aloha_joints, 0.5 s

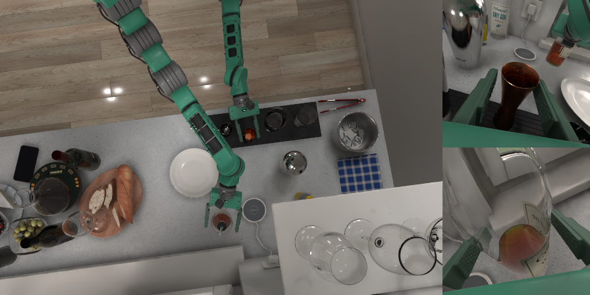R joints 8 34 25 36 110 59 46, 760 -489 1016, 58 -71 -41, -78 -63 0, 104. L joints -39 -1 34 67 -15 -31 -149, 592 -188 1008, 85 -47 -24, -48 -88 0, 56. Torso joints 328. Base. Camera 653 -390 2282, -9 8 -99, 67 74 0
[-0.678, -0.011, 0.599, 1.167, -0.258, -0.536, -2.608, 0.53, 0.132, 0.593, 0.432, 0.620, 1.922, 1.036, 0.804, 1.00, 0.328, 0.000, 0.000, 0.000]

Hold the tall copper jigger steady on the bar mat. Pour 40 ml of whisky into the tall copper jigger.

[-0.678, -0.012, 0.599, 1.167, -0.258, -0.536, -2.608, 0.16, 0.131, 0.590, 0.433, 0.622, 1.922, 1.037, 0.804, 0.62, 0.328, 0.000, 0.000, 0.000]
